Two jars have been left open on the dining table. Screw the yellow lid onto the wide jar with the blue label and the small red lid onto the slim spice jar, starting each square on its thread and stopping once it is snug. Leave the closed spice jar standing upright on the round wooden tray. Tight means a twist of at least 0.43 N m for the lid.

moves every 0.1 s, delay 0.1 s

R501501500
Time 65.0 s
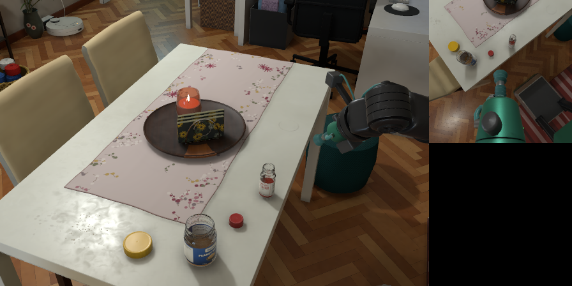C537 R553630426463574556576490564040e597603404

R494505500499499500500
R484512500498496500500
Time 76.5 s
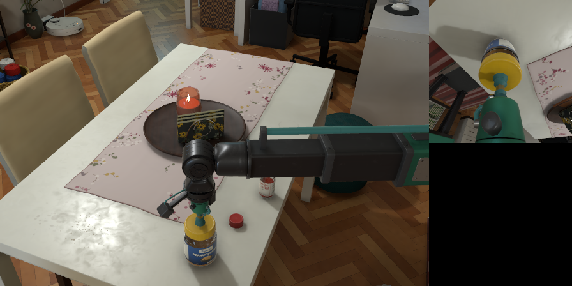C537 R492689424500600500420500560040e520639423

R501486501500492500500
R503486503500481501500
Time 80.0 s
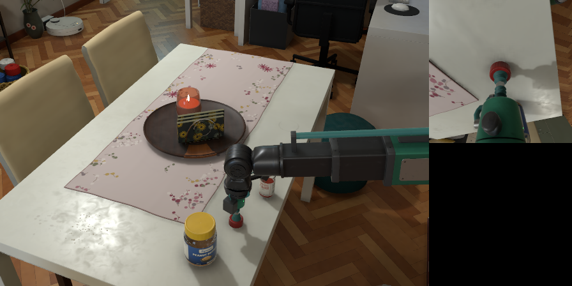C537 R515711450500600500579500439000e543658446

R503478502500480500500
R506464506500468501500
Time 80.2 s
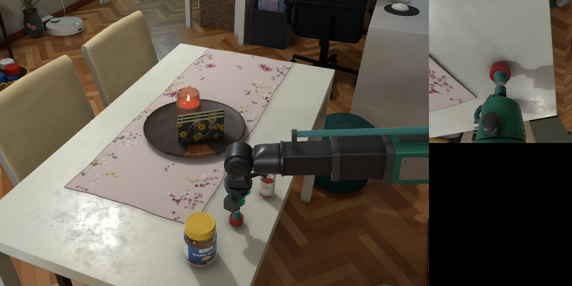C537 R515708450501600500584499446000e543657446

R510455511500459501500
R515452517501454500500
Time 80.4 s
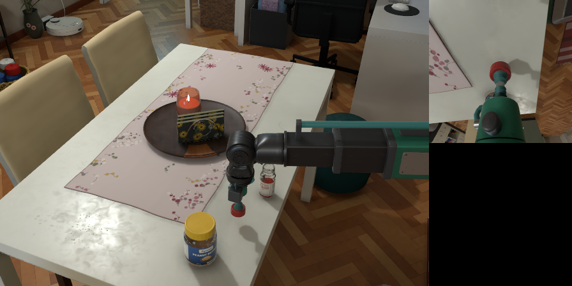C537 R517700452500600500596500471000e544651447

R520456523501454500500
R525463530500456500500
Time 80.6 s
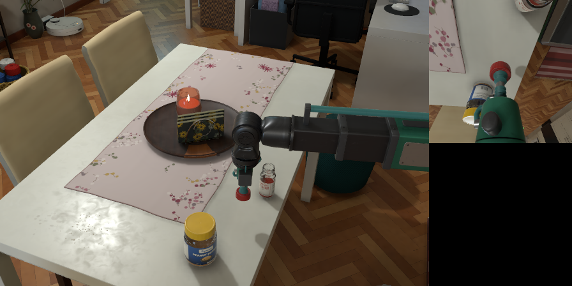C537 R520689456500600500600500505000e547641450

R529472535500457500500
R532487539500457500500
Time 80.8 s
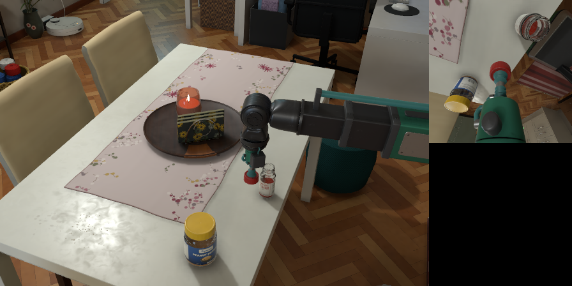C537 R526682464500600500593500537000e553634455

R532502538500460500500
R522508527501472500500
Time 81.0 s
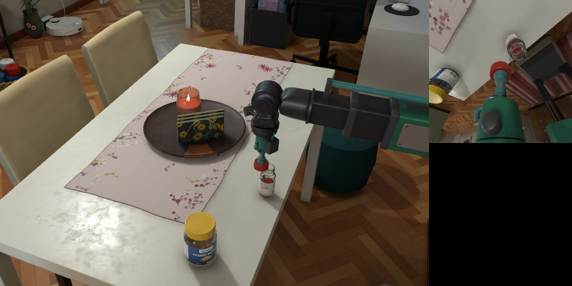C537 R533680472500600499577501564000e559631462

R513509515501482500500
R506508506501490500500
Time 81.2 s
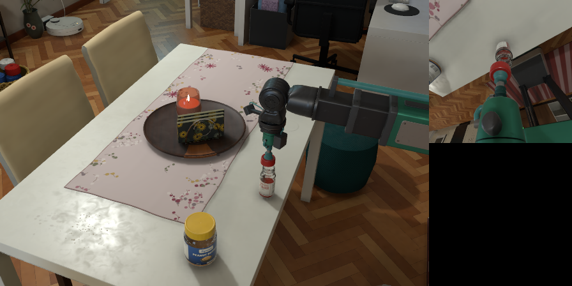C537 R537682478500600500564500577000e564633468

R503506502500495500500
R501503501500498500500
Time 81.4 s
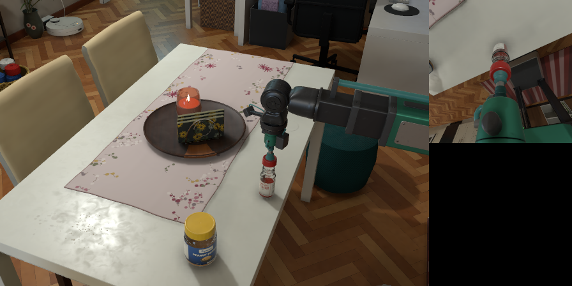C537 R538683479500600500559500581000e565634469

R500501500500499500500
hold
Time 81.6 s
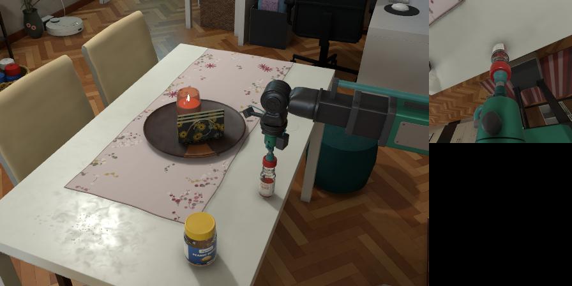C537 R538684479500600500558500582000e565635469

hold
R501505500
R501509500
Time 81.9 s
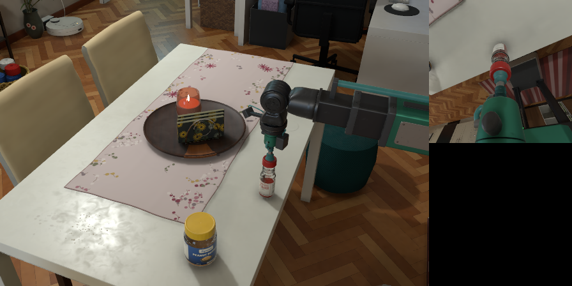C537 R538684479500600500558500582000e565635469

R501512500
R501512499
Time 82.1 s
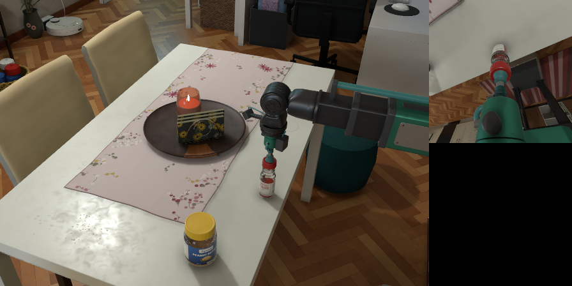C537 R538685479500600500558500582000e565636469

R501510499
R500507500
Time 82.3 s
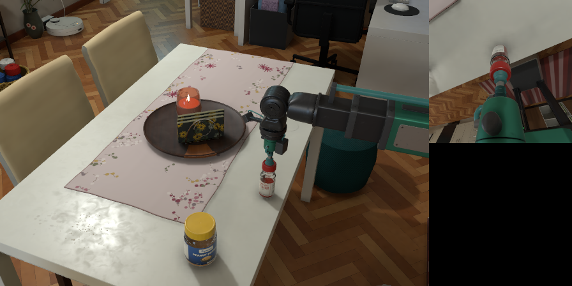C537 R538689479500600500558500582000e565639469

R500504500
hold
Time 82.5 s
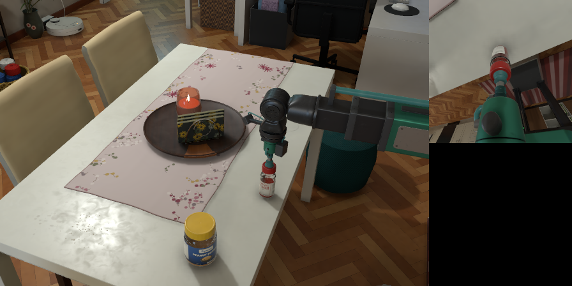C537 R538689479500600500558500582000e565640469

hold
R501505500500512500500
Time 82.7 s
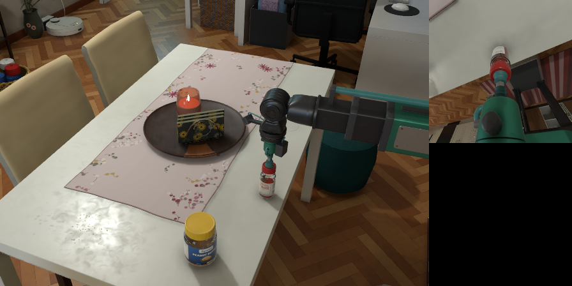C537 R538689479500600500558500582000e565640469

R501507500500525500500
R501508500500537500500
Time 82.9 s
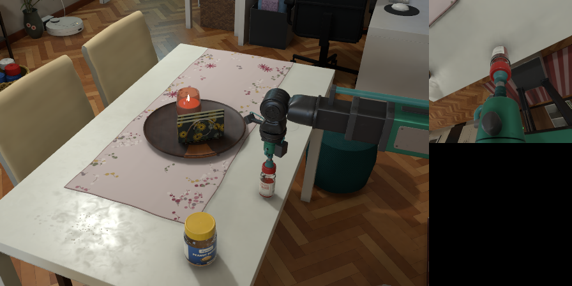C537 R538689479500600500567500574000e565640469

R501510500500546500500
R501510500500550500500
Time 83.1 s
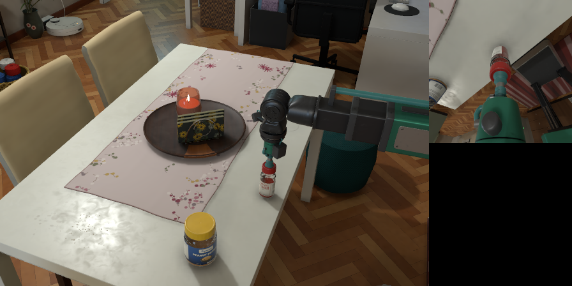C537 R538690479500600500586500551000e565640469

R501510500500550500500
R501510500500551500500
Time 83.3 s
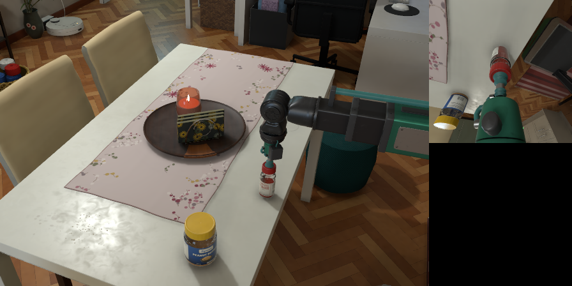C537 R538690479500600500599500517000e565641469

R501510500500552500500
R501510500500552500500
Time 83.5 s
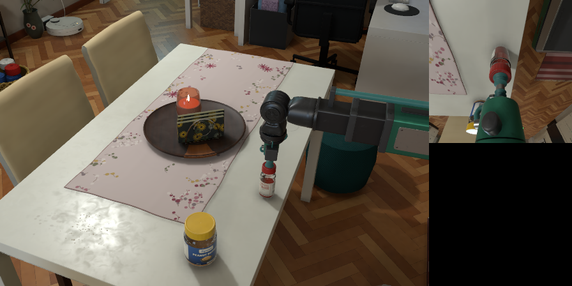C537 R538691479500600500598500479000e565641469

R501511500499552500500
R501511500499551500500
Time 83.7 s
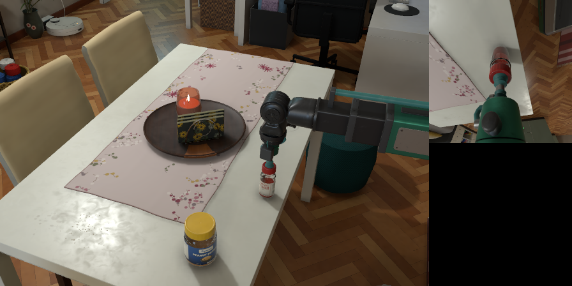C537 R538691479500600501583500444000e565641469

R501511500500552500500
R501511500500552500500
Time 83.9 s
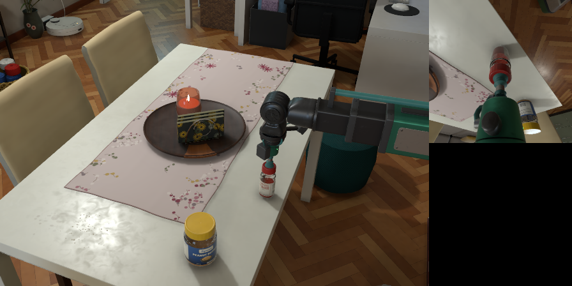C537 R538691479500600500557500418000e565641469

R501511500500552500500
R501512500500552500500
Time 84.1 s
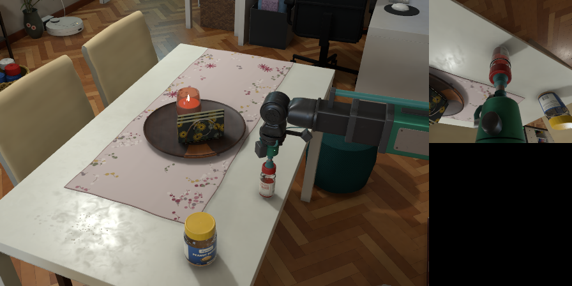C537 R538691478500600500522500403000e565642469

R501512499499552500500
R501512499499552500500
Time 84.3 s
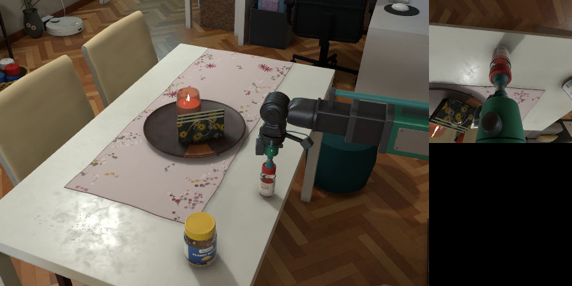C537 R538691478500600500484500401000e565642469

R501512499500551500500
R501513499500552499500
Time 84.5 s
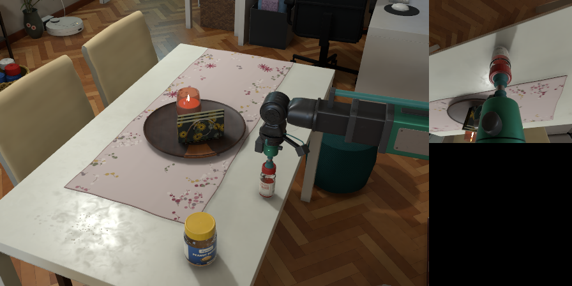C537 R538692478500600500448500414000e565642469

R501513499499551500500
R501513499500538500500
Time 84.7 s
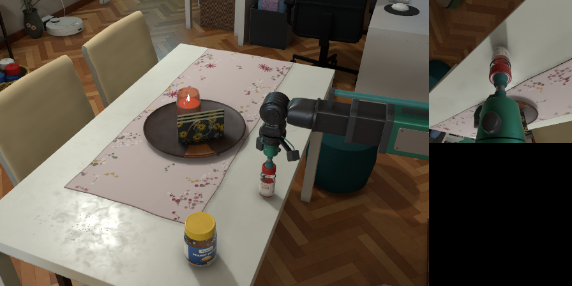C537 R538692478500600500420500440000e565642469

R501513499500518500500
hold
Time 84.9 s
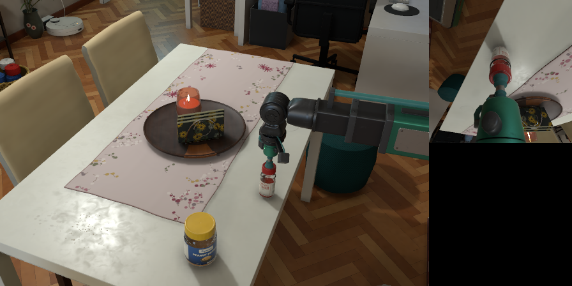C537 R538692478500600500408500460000e565642469

hold
R500514500500521499500
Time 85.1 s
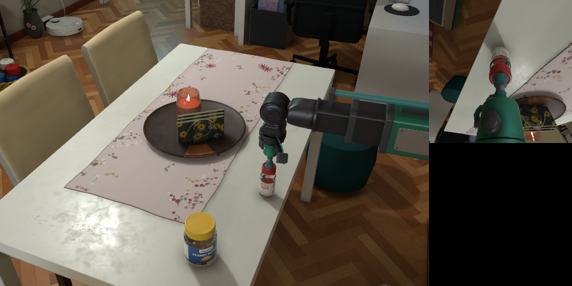C537 R538692478500600500408500461000e565642469

R500516500500542499500
R499516500500550500500
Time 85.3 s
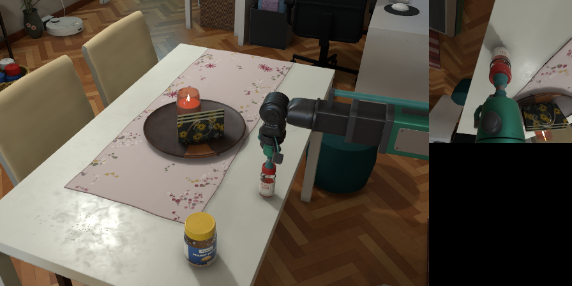C537 R538692478500600500402500481000e565642469

R499517500499551500500
R499517500500552500500
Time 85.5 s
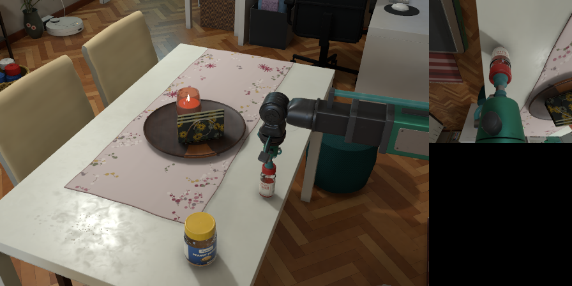C537 R538692479500600500402500518000e564642469

R499516501500552500500
R499516501500553500500
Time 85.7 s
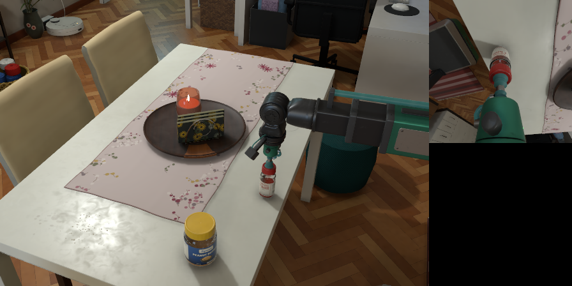C537 R538692479500600500415500553000e565642469

R499516500499552500500
R499516500499552500500
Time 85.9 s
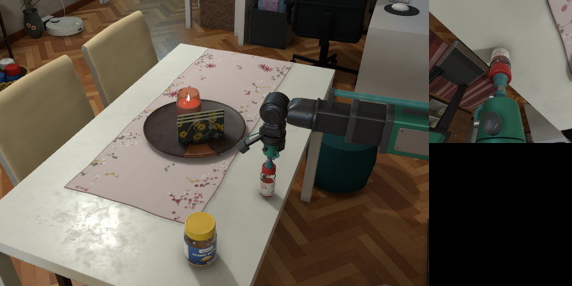C537 R538692479500600500441500581000e565642469

R499516500500539499500
R499516501500524499500
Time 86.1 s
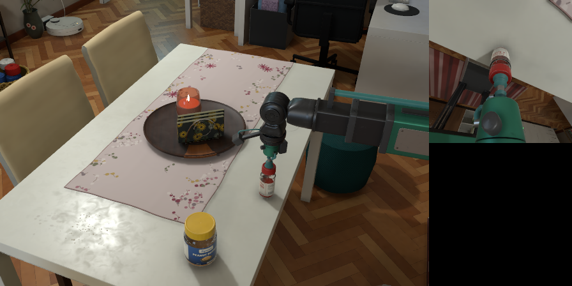C537 R538692479499600500472500596000e565642469

R499516501500516500500
R500516501500514500500
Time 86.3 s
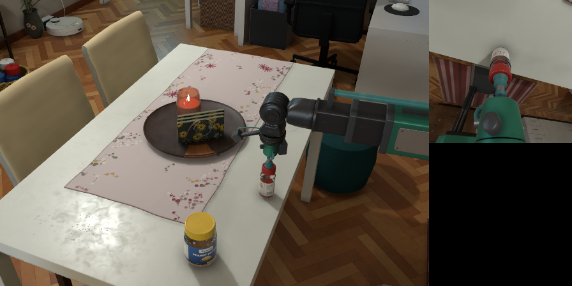C537 R538692479499600500485500599000e565642469

R500516500500514500500
R500516500500513499500
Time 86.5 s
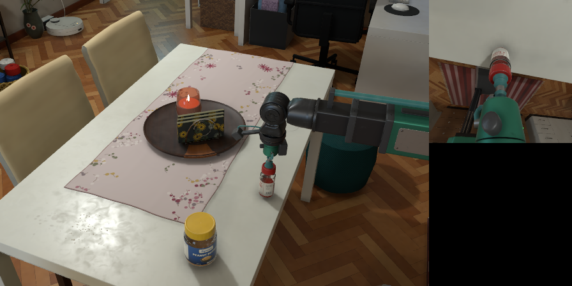C537 R538692479499600500495500600000e565642469

R499516500499509499500
hold
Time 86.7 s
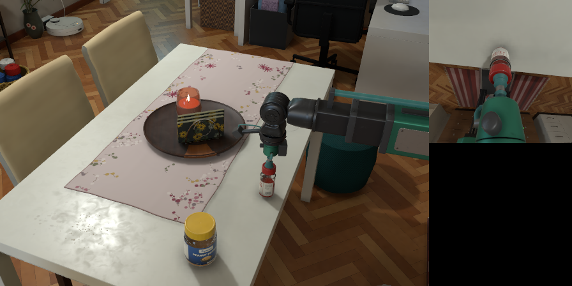C537 R538692479500600500503500600000e565642469

R499516500500502500500
hold
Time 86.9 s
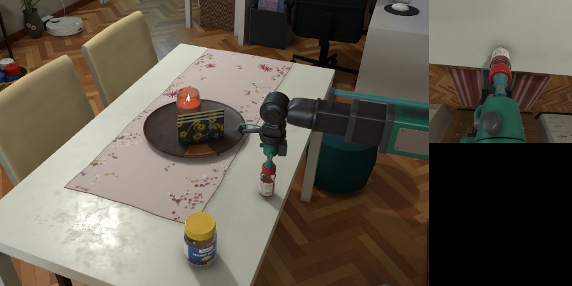C537 R538692479499600500504500600000e565642469

hold
R499511500
R499504500
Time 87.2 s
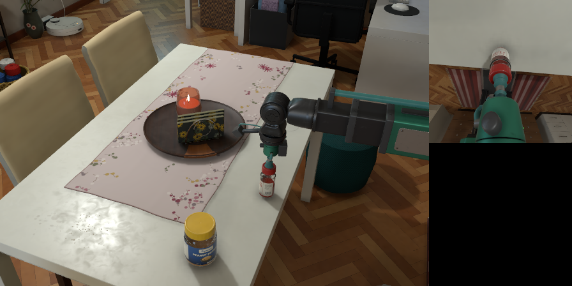C537 R538692479499600500504500600000e565642469

R499497500
R500491501
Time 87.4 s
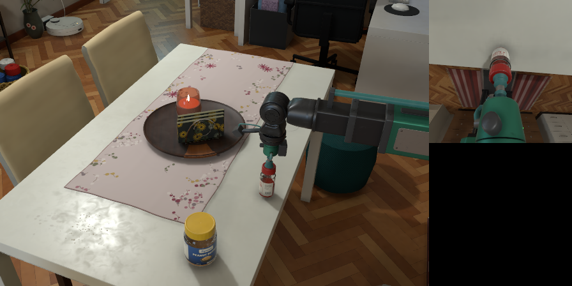C537 R538692479500600500505500600000e565642469

R500488501
R499489503
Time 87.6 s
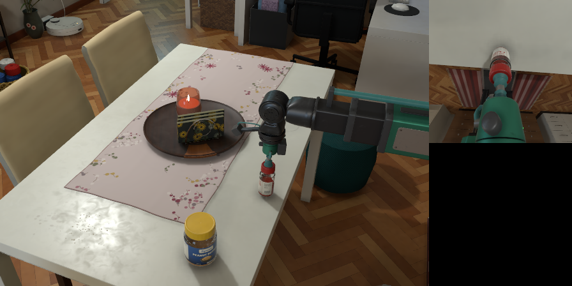C537 R538690479500600500505500600000e565640469

R493485513500501500500
R485479525500503500500
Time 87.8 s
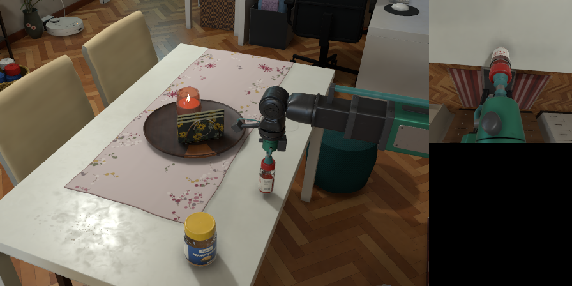C537 R537688479500600500505500600000e564638470

R478478536499504500500
R474481542500504500500
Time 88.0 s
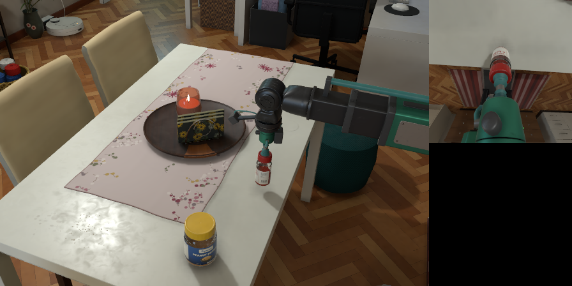C537 R534683485500600500508500600000e561634474

R472485546500504500500
R472489546500504500500
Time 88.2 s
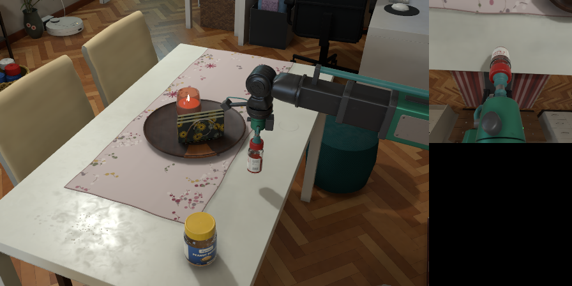C537 R528679494500600500511500599000e555630482

R472493547500504500500
R472497547500503500500
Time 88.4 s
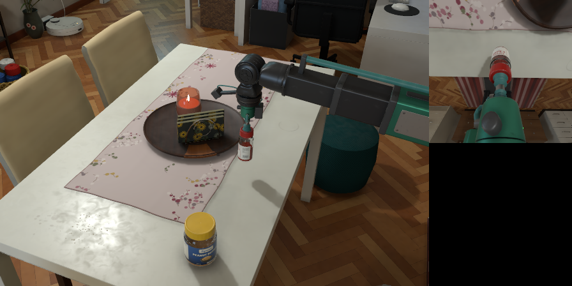C537 R522676504500600500514500599000e548628492

R471501547500503500500
R472505545500503500500
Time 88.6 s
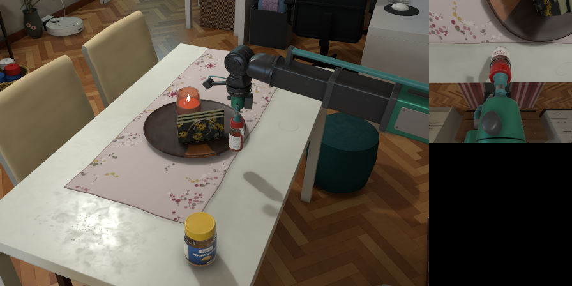C537 R515675514500600500516500599000e541627502

R474511541
R478517535500502500500
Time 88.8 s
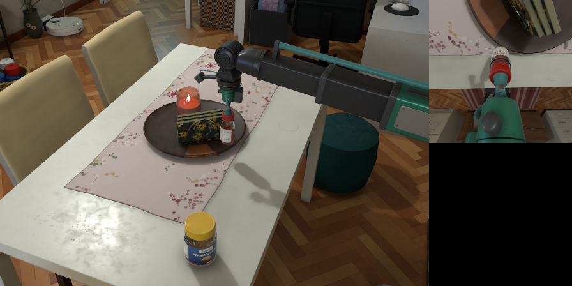C537 R509676524500600500518500598000e535628511

R487517522
R494515511
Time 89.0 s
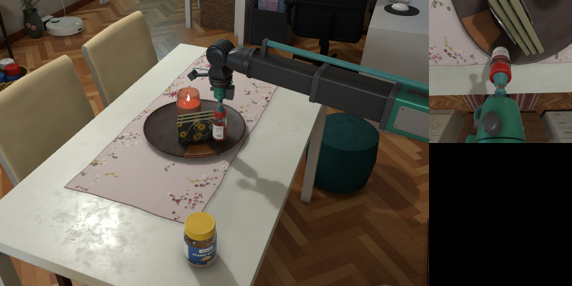C537 R504680532500600500520500598000e529631518

R498512504
R500511501
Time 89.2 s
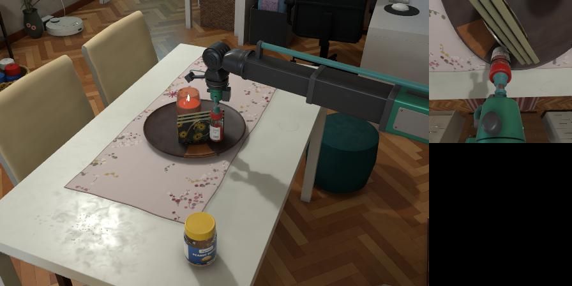C537 R502684535500600500520500598000e527634521

R501508500
hold
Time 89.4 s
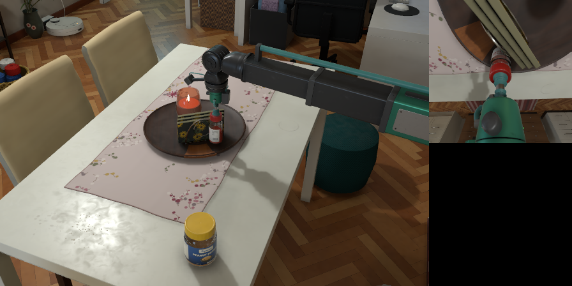C537 R502686536500600500520500598000e527636521

hold
hold
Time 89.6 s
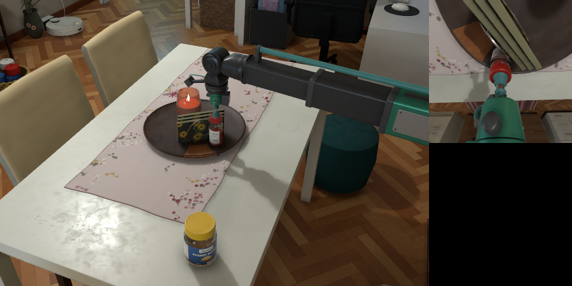C537 R502687536500600500520500598000e527637521

R501501500
R501503500
R501505500
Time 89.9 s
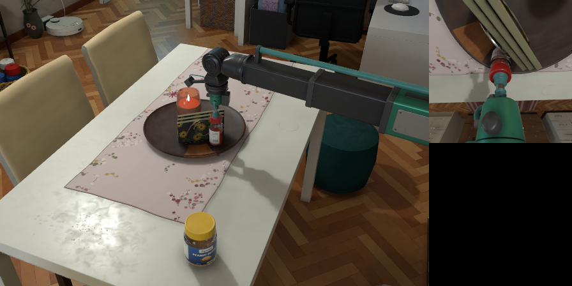C537 R502687536500600500520500598000e527637521

R500505500
R500505500
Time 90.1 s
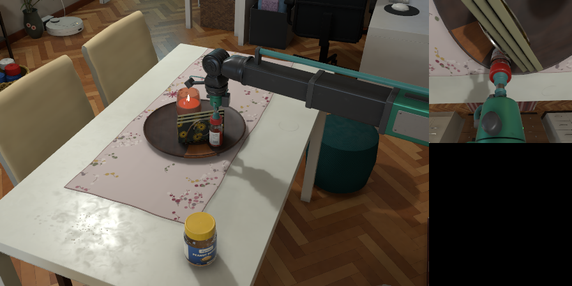C537 R502689536500600500520500598000e527638521

R501505500
R501499500
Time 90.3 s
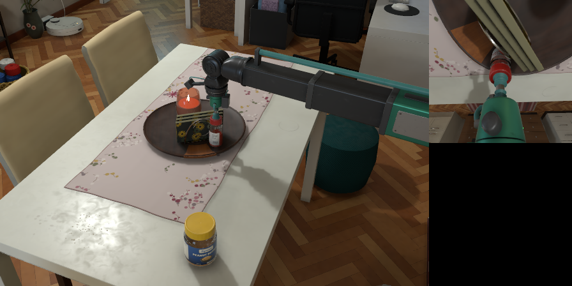C537 R502689536500600500520500598000e527639521

hold
hold
